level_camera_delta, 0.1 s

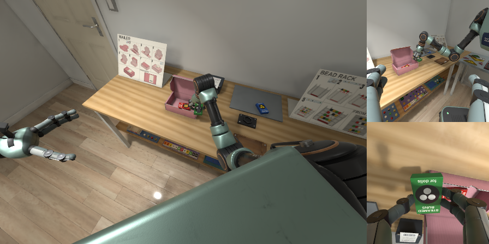R 91 565 500, 3 95 30, -99 -1 12, 44, tips 0 -31 145, 12 30 147, -12 30 146. L -344 346 199, 89 21 40, 41 -1 -91, 126, tips 0 84 140, 12 -83 141, -12 -83 141. Base. Head -22 55. Camera 671, 0 82 57, 100 0 0

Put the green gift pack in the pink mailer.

R447503527501500499485t500519495i500485497m500485496 L500500500i500500500m500499500 B500500500 E501500
